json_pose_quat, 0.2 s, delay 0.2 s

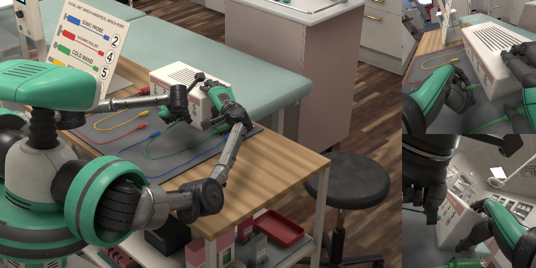R 740 22 96, 39 64 -66, 33 57 75, 96, tips 15 -12 123, 21 106 124, 4 107 125, -13 107 122, -28 104 102. L 670 69 54, 47 -8 -88, -18 -98 -1, 2, tips 18 -34 106, 19 -57 108, 6 -45 62, -10 -43 56, -22 -42 51. Base. Camera -636 -996 1037, 68 52 -52, 60 -80 -2
{"right": {"position": [0.740, 0.022, 0.096], "rotation": [0.115, 0.241, 0.879, 0.396], "gripper": 0.096, "thumb": [0.015, -0.012, 0.123], "index": [0.021, 0.106, 0.124], "middle": [0.004, 0.107, 0.125], "ring": [-0.013, 0.107, 0.122], "little": [-0.028, 0.104, 0.102]}, "left": {"position": [0.670, 0.069, 0.054], "rotation": [0.019, 0.965, -0.091, 0.245], "gripper": 0.002, "thumb": [0.018, -0.034, 0.106], "index": [0.019, -0.057, 0.108], "middle": [0.006, -0.045, 0.062], "ring": [-0.010, -0.043, 0.056], "little": [-0.022, -0.042, 0.051]}, "base": [0.000, 0.000, 0.000]}

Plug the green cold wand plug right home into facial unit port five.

{"right": {"position": [0.740, 0.022, 0.081], "rotation": [0.107, 0.241, 0.886, 0.380], "gripper": 0.089, "index": [0.022, 0.091, 0.128], "middle": [0.005, 0.085, 0.127]}, "left": {"position": [0.687, 0.066, 0.055], "rotation": [0.017, 0.965, -0.089, 0.246], "gripper": 0.000, "thumb": [0.018, -0.037, 0.104], "index": [0.019, -0.053, 0.106]}}
